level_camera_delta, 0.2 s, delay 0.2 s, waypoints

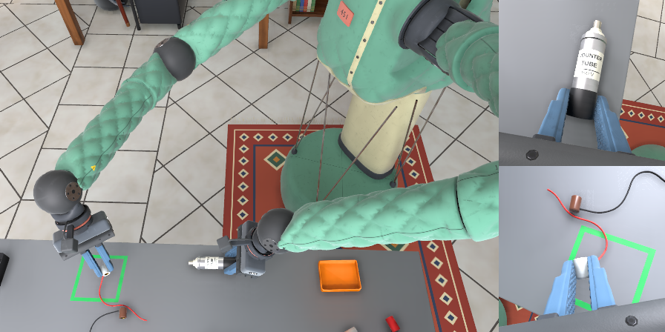R -328 877 316, 25 87 -43, -87 1 -50, 15. L -49 912 340, -50 87 1, 2 0 100, 29. Camera 933, 0 83 56, 100 1 0

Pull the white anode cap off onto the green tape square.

R485513497499512500494 L501500500500499500493
